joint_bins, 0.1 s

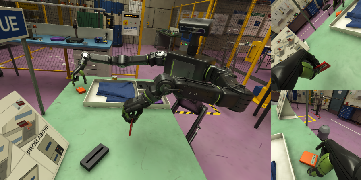R joints 63 56 -30 35 91 -76 -23, 563 -549 55, 2 46 -89, 100 -3 0, 47, tips 15 4 124, 15 89 125, 6 44 74, -10 40 66, -22 39 59. L joints 93 28 -85 74 93 -60 -4, 602 63 127, 0 0 -100, -64 77 0, 1, tips 15 -38 124, 24 -53 125, 7 -54 125, -10 -43 56, -22 -42 51. Torso joints 308. Base. Camera 953 393 524, -65 -61 -46, -71 70 9

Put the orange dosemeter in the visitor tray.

128 127 128 126 127 129 126 103 128 128 128 128 127 128 128 128 128 128 128 128 128 128 128 128 128 128 128 128 128 128 0 128 128 128 128 128 128 128 128 128 128 128 128 128 128 128 128 128 128 128
